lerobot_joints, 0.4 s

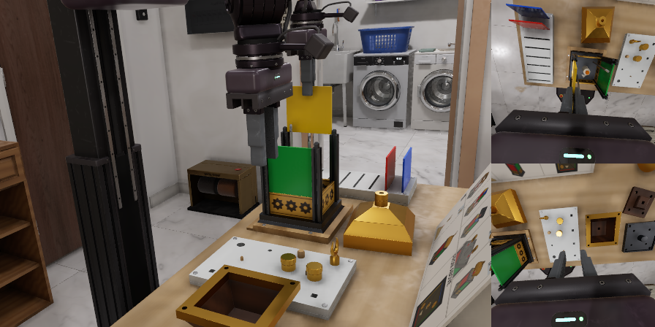R joints 88 48 -112 91 -67 -2 -46, 492 -265 206, 0 0 -100, 0 -100 0, 28. L joints 100 21 -119 103 -63 4 -10, 433 71 247, 0 0 -100, 0 -100 0, 3. Torso joints 944. Base. Camera 758 -798 376, -47 83 -29, 88 47 -6
{"right_j1.pos": 88.1, "right_j2.pos": 47.8, "right_j3.pos": -111.5, "right_j4.pos": 91.3, "right_j5.pos": -66.8, "right_j6.pos": -2.1, "right_j7.pos": -46.5, "right_grip.pos": 25, "left_j1.pos": 100.3, "left_j2.pos": 21.3, "left_j3.pos": -119.3, "left_j4.pos": 103.3, "left_j5.pos": -63.0, "left_j6.pos": 3.6, "left_j7.pos": -9.8, "left_grip.pos": 3, "t1.pos": 944.2, "forward.pos": 0.0, "left.pos": 0.0, "turn_left.pos": 0.0}

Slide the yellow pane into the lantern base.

{"right_j1.pos": 88.1, "right_j2.pos": 47.8, "right_j3.pos": -111.5, "right_j4.pos": 91.4, "right_j5.pos": -66.8, "right_j6.pos": -2.1, "right_j7.pos": -46.4, "right_grip.pos": 25, "left_j1.pos": 99.4, "left_j2.pos": 21.1, "left_j3.pos": -119.8, "left_j4.pos": 102.9, "left_j5.pos": -62.4, "left_j6.pos": 2.7, "left_j7.pos": -10.0, "left_grip.pos": 0, "t1.pos": 944.2, "forward.pos": 0.0, "left.pos": 0.0, "turn_left.pos": 0.0}
